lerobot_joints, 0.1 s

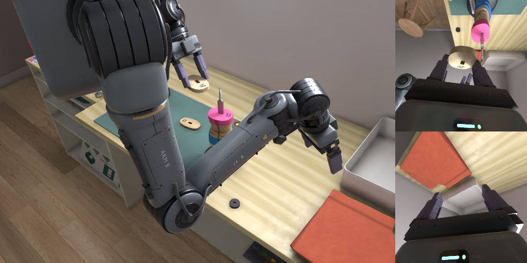R joints -2 7 -15 113 29 -91 -13, 469 -215 287, 34 0 -94, 0 100 0, 94. L joints 79 75 -115 142 -33 -16 61, 274 151 360, 13 -56 -82, 97 23 0, 56. Torso joints 746. Base. Camera -22 -716 948, 24 72 -65, 93 -37 -7
{"right_j1.pos": -1.5, "right_j2.pos": 6.5, "right_j3.pos": -15.0, "right_j4.pos": 112.9, "right_j5.pos": 29.0, "right_j6.pos": -90.6, "right_j7.pos": -12.6, "right_grip.pos": 100, "left_j1.pos": 78.6, "left_j2.pos": 74.7, "left_j3.pos": -114.6, "left_j4.pos": 141.9, "left_j5.pos": -33.5, "left_j6.pos": -15.9, "left_j7.pos": 61.3, "left_grip.pos": 60, "t1.pos": 745.9, "forward.pos": 0.0, "left.pos": 0.0, "turn_left.pos": 0.0}

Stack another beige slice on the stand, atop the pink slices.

{"right_j1.pos": -1.5, "right_j2.pos": 6.6, "right_j3.pos": -15.0, "right_j4.pos": 112.9, "right_j5.pos": 29.0, "right_j6.pos": -90.6, "right_j7.pos": -12.6, "right_grip.pos": 100, "left_j1.pos": 76.4, "left_j2.pos": 74.3, "left_j3.pos": -114.5, "left_j4.pos": 142.7, "left_j5.pos": -29.9, "left_j6.pos": -22.3, "left_j7.pos": 66.5, "left_grip.pos": 49, "t1.pos": 745.9, "forward.pos": 0.1, "left.pos": 0.1, "turn_left.pos": 0.0}
